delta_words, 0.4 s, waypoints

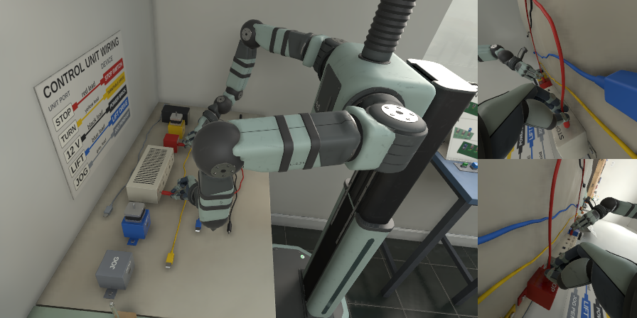R -128 623 868, -80 60 -8, 9 -1 -100, 0, tips 18 33 103, 21 47 107, 5 38 104, -8 35 53. L -122 631 611, -81 57 16, -19 0 -98, 0, tips 13 -31 105, 20 -42 105, 5 -44 106, -8 -34 53. Base. Camera 660, 7 61 79, 99 -11 0

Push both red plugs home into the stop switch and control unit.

R left 12 near 1 tipleft 1t496505499i497491497m500500500r500500500 L left 8 down 1 near 1 tipaway 0t500491497i499503499m499505498r500500499 B500500500
